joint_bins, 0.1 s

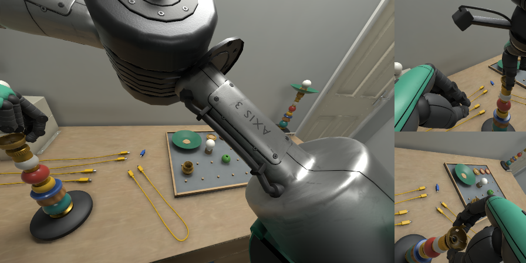R joints 135 -11 -108 58 103 -116 135, 525 45 271, 0 -1 -100, 22 -97 1, 31, tips 14 23 124, 23 69 125, 6 70 124, -10 43 56, -22 42 51. L joints 75 46 -23 81 108 -88 -4, 565 209 317, -23 -57 -79, -73 63 -25, 0, tips 14 -43 124, 22 -52 126, 4 -52 125, -12 -51 122, -28 -53 109. Torso joints 163. Base. Head -41 24. Camera 173 -60 472, 58 -60 -55, -64 -76 15

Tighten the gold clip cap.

127 136 134 141 118 133 118 44 127 124 129 128 130 129 128 129 128 128 128 128 128 128 128 128 128 128 128 128 128 128 0 128 128 128 128 128 128 128 128 128 128 128 128 128 128 128 128 128 128 128 128 128
